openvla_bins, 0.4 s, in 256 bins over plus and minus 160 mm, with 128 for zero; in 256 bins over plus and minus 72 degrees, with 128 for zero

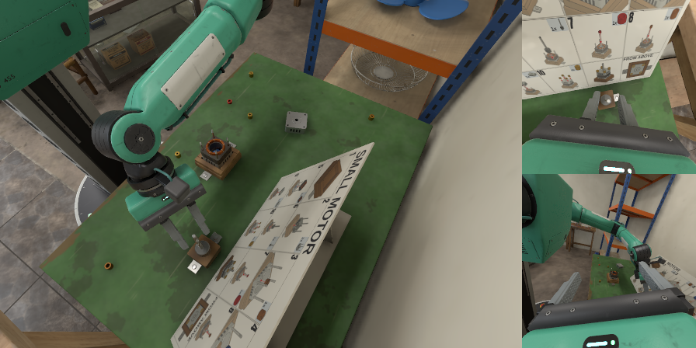R -469 21 321, 65 -62 43, 70 29 -65, 110. L -123 110 497, 30 78 55, -79 53 -30, 34. Base. Camera 617, 0 -50 -87

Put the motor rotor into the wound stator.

128 128 128 128 128 128 255 128 139 148 127 128 127 78 128 128 128
